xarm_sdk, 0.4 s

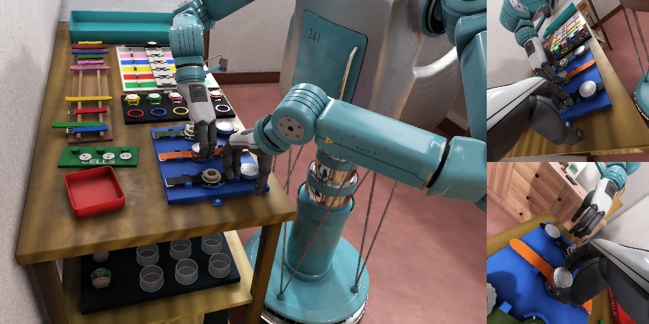R 416 -31 839, 0 0 -100, 21 98 0, 37, tips 15 21 124, 24 73 125, 7 73 125. L 402 129 858, 0 0 -100, -19 98 0, 50, tips 15 -14 125, 24 -79 125, 6 -79 126. Base. Camera 735 593 1297, -47 -67 -57, -86 51 11
right.set_servo_cartesian([416.0, -31.1, 839.2, 179.8, 0.1, 167.9])
right.set_gripper_position(331)
right.move_thumb(14.9, 20.8, 124.1)
right.move_index(24.4, 73.2, 125.1)
right.move_middle(6.7, 73.4, 124.9)
left.set_servo_cartesian([402.1, 129.3, 857.5, -179.9, 0.0, -169.3])
left.set_gripper_position(439)
left.move_thumb(15.5, -14.1, 124.6)
left.move_index(24.2, -78.7, 125.4)
left.move_middle(6.2, -78.7, 125.5)
base.move(0.0, 0.0, 0.0)

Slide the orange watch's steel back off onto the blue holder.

right.set_servo_cartesian([414.8, -30.6, 844.3, 179.8, 0.1, 167.9])
right.set_gripper_position(204)
right.move_thumb(15.8, 33.3, 121.6)
right.move_index(23.5, 66.7, 123.8)
right.move_middle(6.6, 66.7, 123.2)
left.set_servo_cartesian([402.1, 129.2, 857.5, -179.9, 0.0, -169.3])
left.set_gripper_position(442)
left.move_thumb(15.5, -14.2, 124.6)
left.move_index(24.2, -78.9, 125.4)
left.move_middle(6.2, -79.3, 125.5)
